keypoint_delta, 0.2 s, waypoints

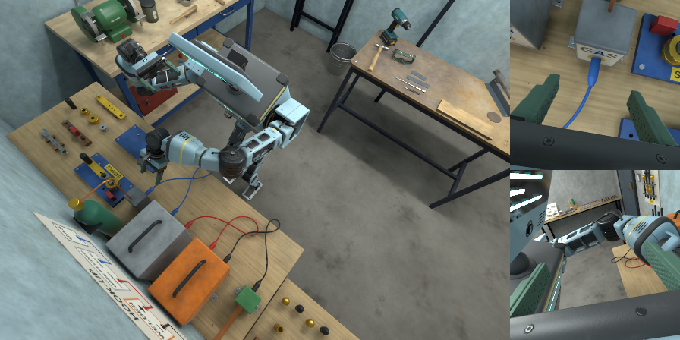R -281 732 738, 76 7 -64, -65 7 -76, 110. L -370 1027 467, -30 86 -40, -79 1 61, 80. Base. Camera 1174, 8 89 45, 100 -9 0

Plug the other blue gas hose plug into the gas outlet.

R500500500 L511477513500500501500500501 B500500500
